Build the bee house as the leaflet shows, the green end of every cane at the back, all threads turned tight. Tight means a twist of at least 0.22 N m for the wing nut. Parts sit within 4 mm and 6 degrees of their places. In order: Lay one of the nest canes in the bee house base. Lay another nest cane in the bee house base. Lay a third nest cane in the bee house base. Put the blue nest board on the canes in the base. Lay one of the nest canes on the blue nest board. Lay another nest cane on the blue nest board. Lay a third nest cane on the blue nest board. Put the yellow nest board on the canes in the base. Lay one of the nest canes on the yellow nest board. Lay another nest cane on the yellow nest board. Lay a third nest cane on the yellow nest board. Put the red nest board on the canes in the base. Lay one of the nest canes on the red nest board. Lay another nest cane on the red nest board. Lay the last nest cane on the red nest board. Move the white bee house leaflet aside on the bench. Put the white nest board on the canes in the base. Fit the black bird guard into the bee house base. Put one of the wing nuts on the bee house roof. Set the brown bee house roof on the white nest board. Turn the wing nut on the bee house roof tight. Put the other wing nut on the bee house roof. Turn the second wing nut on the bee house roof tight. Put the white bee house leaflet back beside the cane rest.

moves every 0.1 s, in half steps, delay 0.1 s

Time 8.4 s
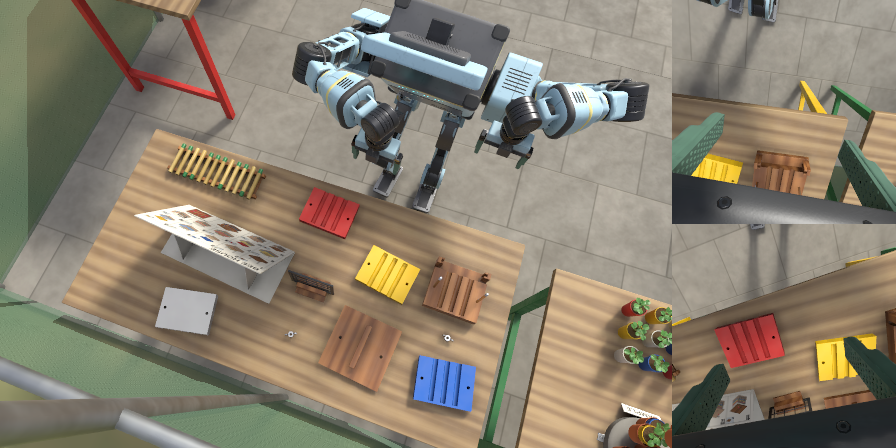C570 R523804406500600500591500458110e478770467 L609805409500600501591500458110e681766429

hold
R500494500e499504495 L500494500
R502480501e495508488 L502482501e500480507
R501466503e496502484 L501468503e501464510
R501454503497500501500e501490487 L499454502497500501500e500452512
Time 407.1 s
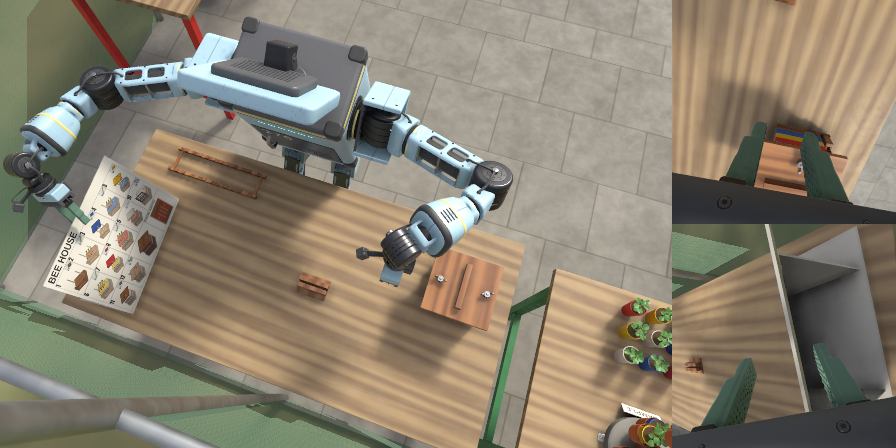C570 R306822371537581455416550522056e325786462 L531808328500600500535500594034e590773374

R501524498
R500514500
hold
R500500500
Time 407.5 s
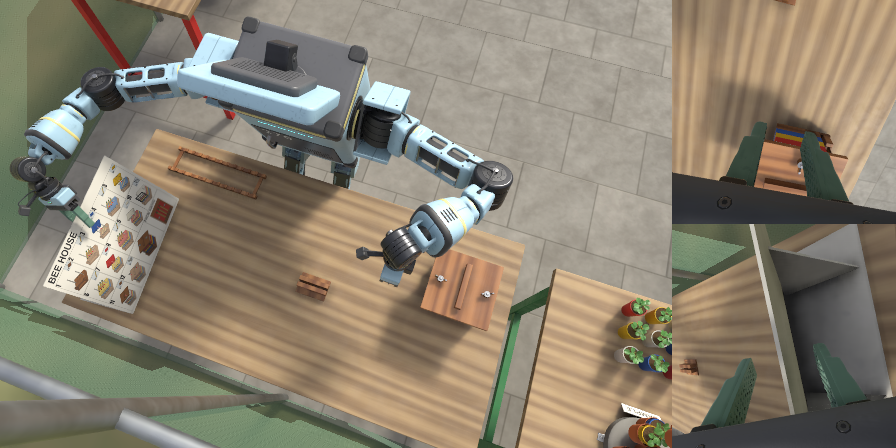C570 R307827371537581455416550522056e325788463 L531808328500600500535500594034e590773374

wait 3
R500500500499500502460
R500500500499500502460
R500500500500500500460
R500500500500500500460
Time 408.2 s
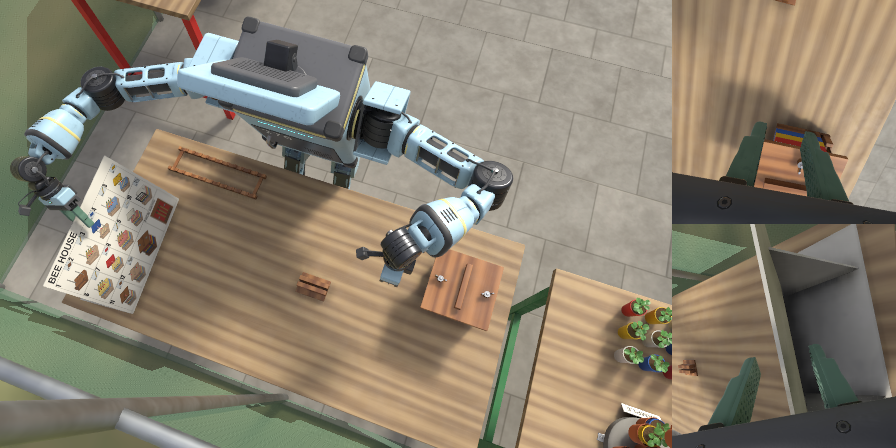C570 R307827371536581455416550522041e325788463 L531808328500600500535500594034e590773374

hold
hold
hold
R500500500500500500500
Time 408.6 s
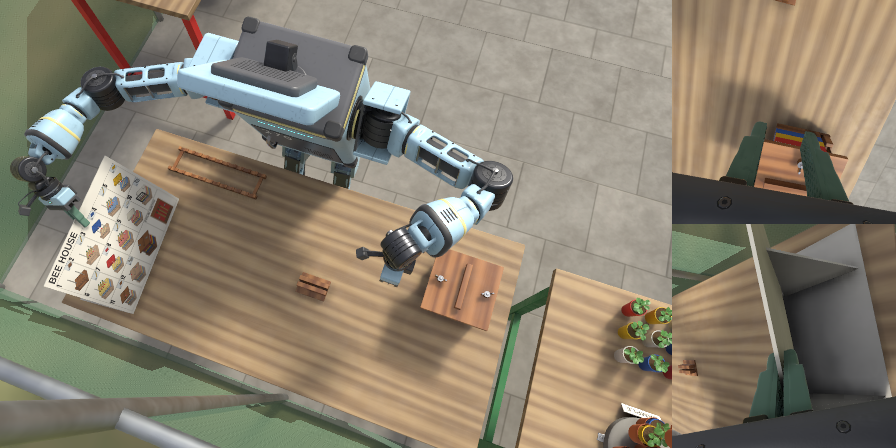C570 R307827371536581455416550522003e325788463 L531808328500600500535500594034e590773374

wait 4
R502494501
R502482501
R500462500
R501444498
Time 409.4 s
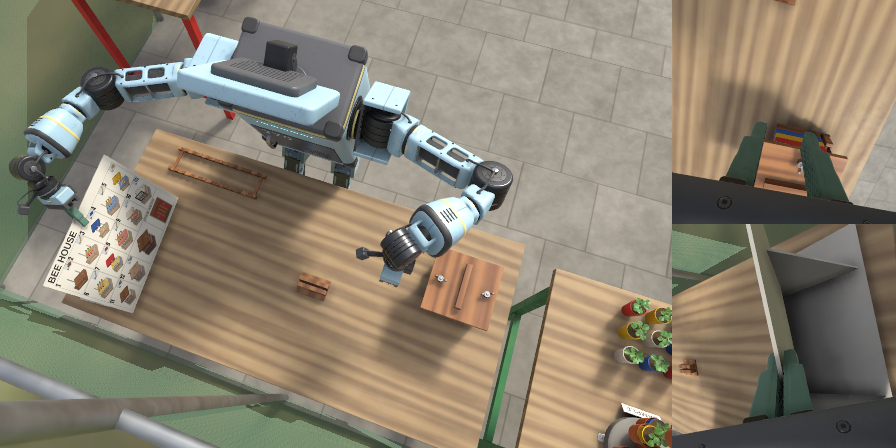C570 R307824371536582455416549522003e325787463 L531808328500600500535500594034e590773374

R519440495498492499500
R550450489498480499500e501480487
R576468484499468497500
R591486483499462497500
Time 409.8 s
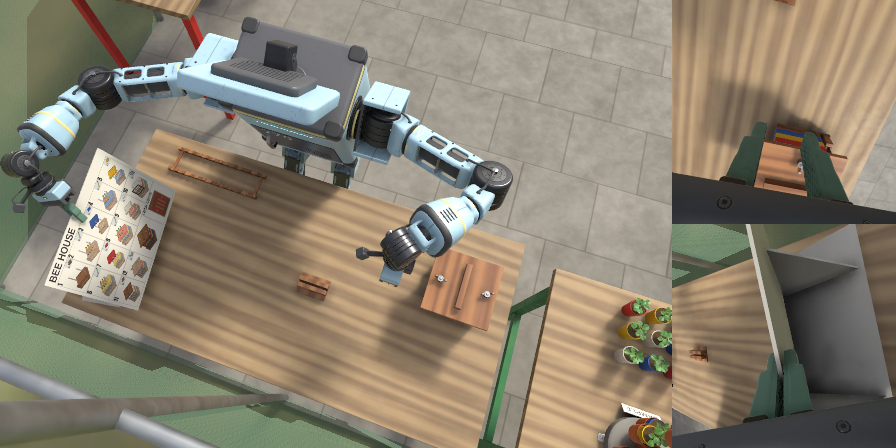C570 R316813369542582461414550510003e325783459 L531808328500600500535500594034e590773374

R598498482498458499500
R599502485500456500500
R599500485501456498500
R598496482501458498500
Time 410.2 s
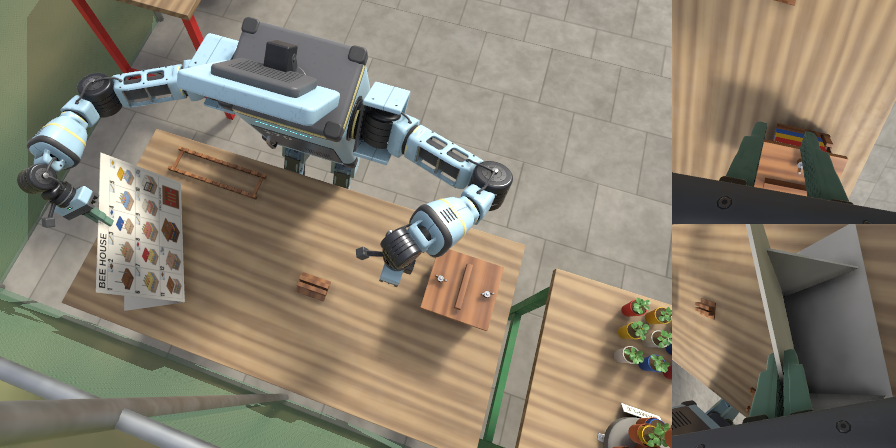C570 R338813366553582477415550481003e326783452 L531808328500600500535500594034e590773374

R598496482498460499500
R597496484498458499500e514494451
R594498485501458498500e519492442
R594498485501458498500e524494438
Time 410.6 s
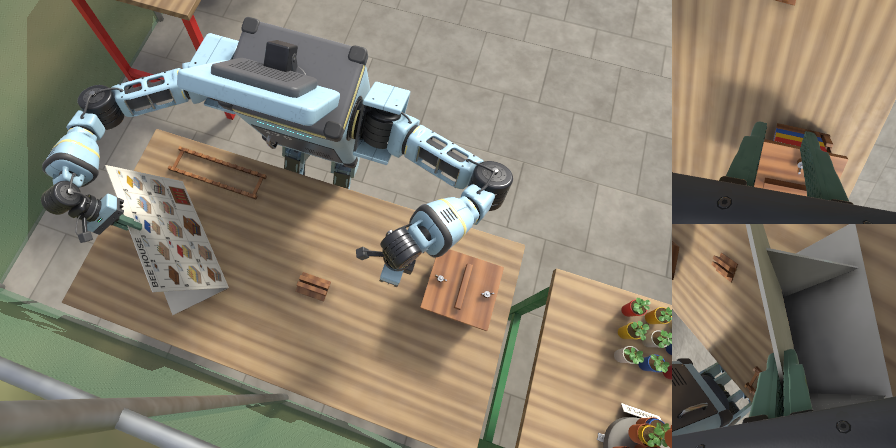C570 R360812362557582495426549455003e330783441 L531808328500600500535500594034e590773374

R595498483501458498500
R595496483501458498500
R592498484501460498500
R591496483500460500500
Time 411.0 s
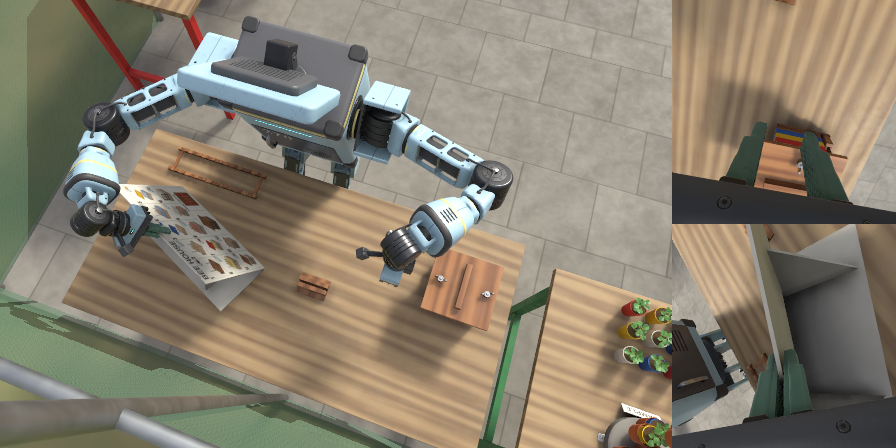C570 R378812359557581512442550436003e335782429 L531808328500600500535500594034e590773374

R584498486500462500500
R571502488501468498500
R549510491501478498500
R523518497
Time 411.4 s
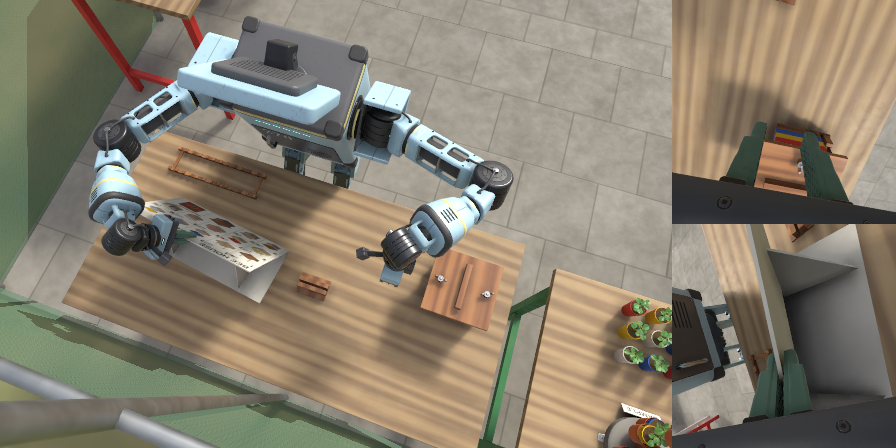C570 R397813356551581528463550422003e346783414 L531808328500600500535500594034e590773374

R503516499500498500500
R497508501
hold
hold
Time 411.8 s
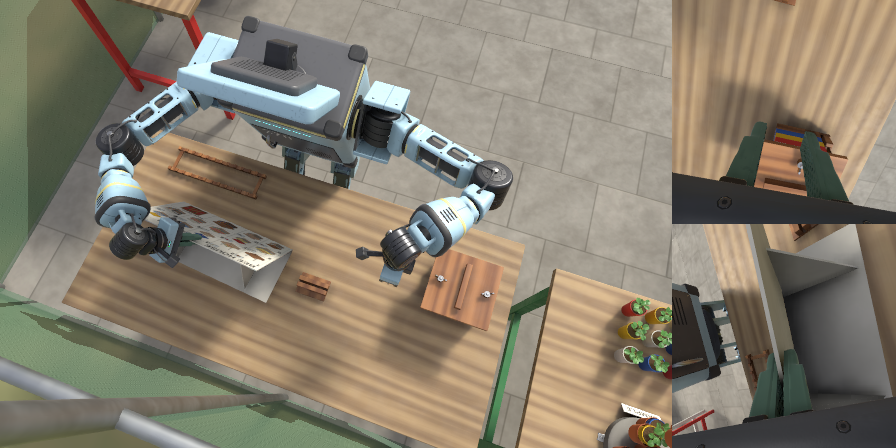C570 R397816356551582528463549421003e346784413 L531808328500600500535500594034e590773374

hold
R500510500e495516497 Le499514495
R500524500
R499540502
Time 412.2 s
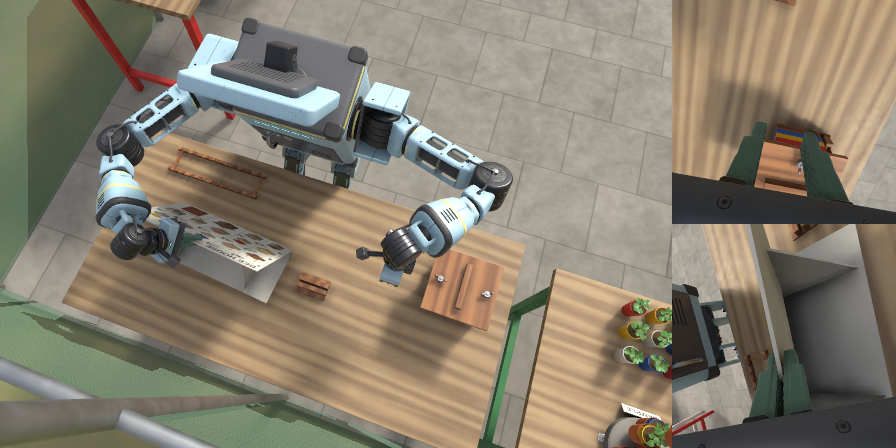C570 R397818356551582528463550421003e346785413 L531809328500600501535500594034e590773374

R500536500
R499540502
R500524500
R500510500
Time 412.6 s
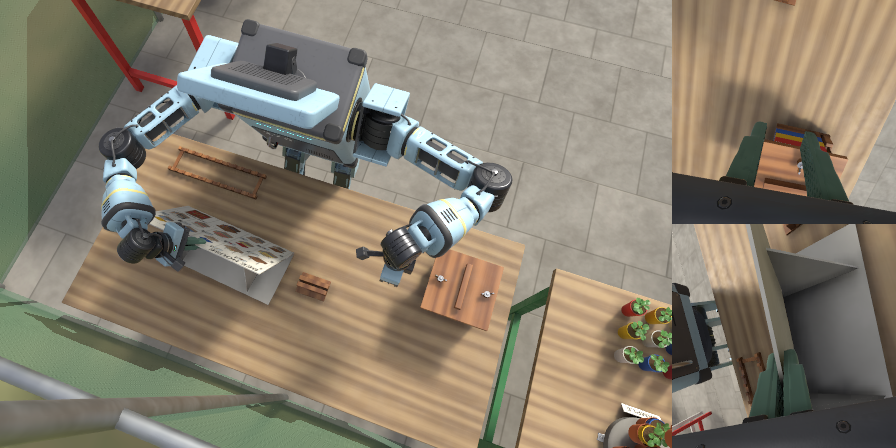C570 R397826356551582527463549421003e345790414 L531808328500600500535500594034e590774374

hold
hold
R500500500500500500540
R500502500500500500540
R500502500500500500540
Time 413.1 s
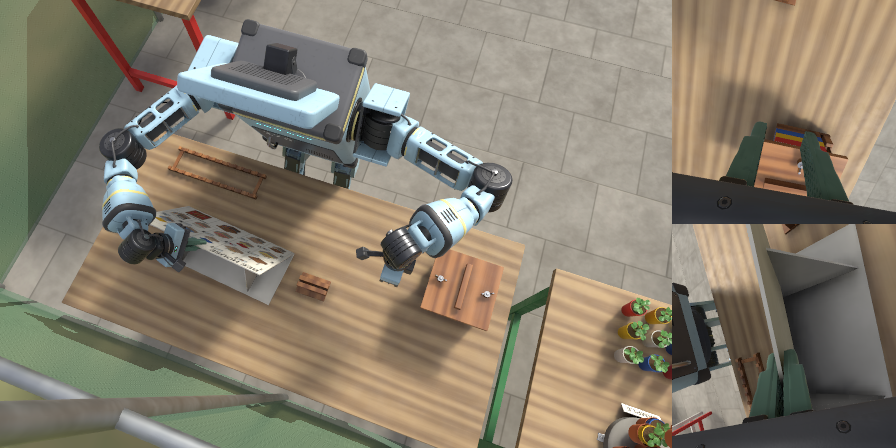C570 R397827356551581528463550421008e345791414 L531808328500600500535500594034e590774374

R500500500500500500534
hold
hold
hold
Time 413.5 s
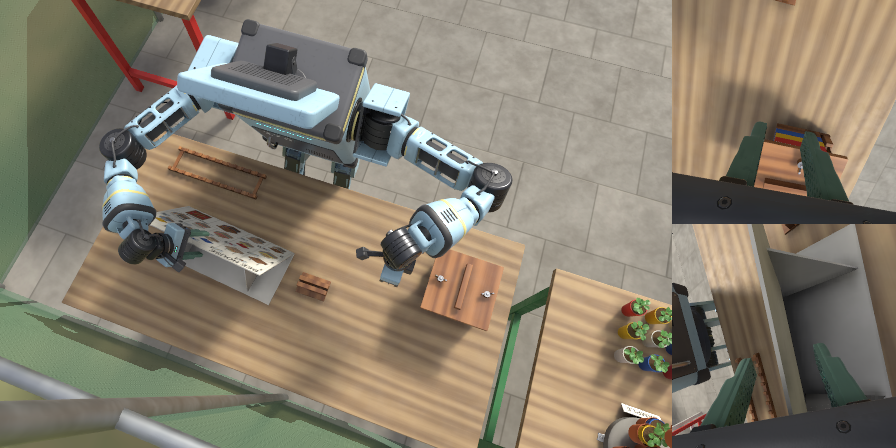C570 R397827356551581528463550421056e345791414 L531808328500600500535500594034e590774374

hold
R500498500
R498488499
R498472499
R497456498
R495442497
